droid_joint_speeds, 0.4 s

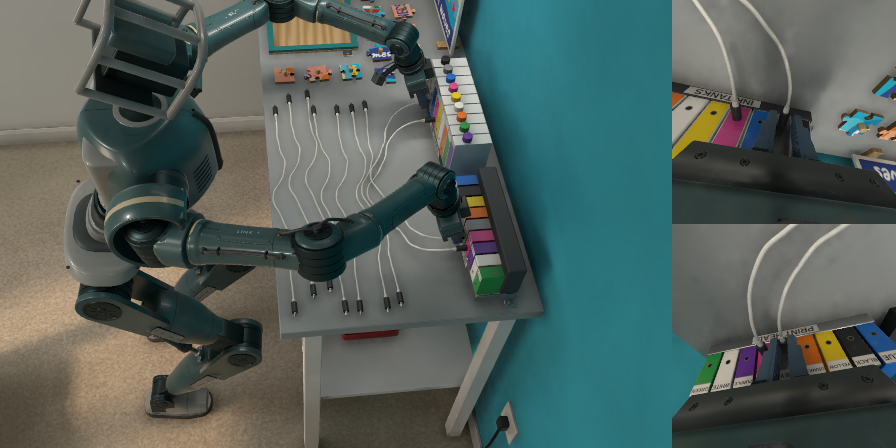R joints 103 22 -112 65 -86 64 -137, 652 -152 53, 35 1 -94, -1 100 0, 11. L joints 96 35 -99 67 85 -70 34, 653 256 53, 35 1 -94, -1 100 1, 20. Torso joints 263. Base. Camera 260 -1014 1348, 9 57 -81, 99 -11 3

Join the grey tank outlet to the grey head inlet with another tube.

[-0.02, -0.02, 0.00, -0.05, 0.01, 0.00, -0.03, 1.00, 0.00, 0.07, 0.00, 0.12, -0.04, 0.04, 0.07, 0.83, 0.000, -0.001, 0.000, 0.000]
